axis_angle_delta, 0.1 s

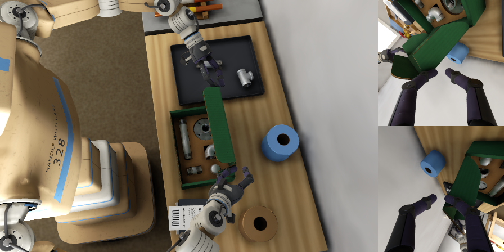R 579 -157 232, 54 61 -58, -83 26 -49, 15, tips 0 -16 146, 0 15 146. L 575 139 212, 40 -82 -40, 58 57 -59, 15, tips 0 17 146, 0 -15 146. Base. Camera 393 -334 1181, 6 33 -94, 99 -15 1

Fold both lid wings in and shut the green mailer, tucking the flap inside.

right position: 2.5 0.3 0.2; rotation: 0.15 -0.94 -0.31 1.6; gripper: 2.2; thumb: 0.0 0.0 0.0; index: 0.0 0.8 0.3
left position: 2.5 -0.5 0.2; rotation: 0.60 -0.80 -0.02 0.6; gripper: 3.2; thumb: 0.0 0.0 0.0; index: 0.0 -1.8 0.5
base: 0.0 0.0 0.0
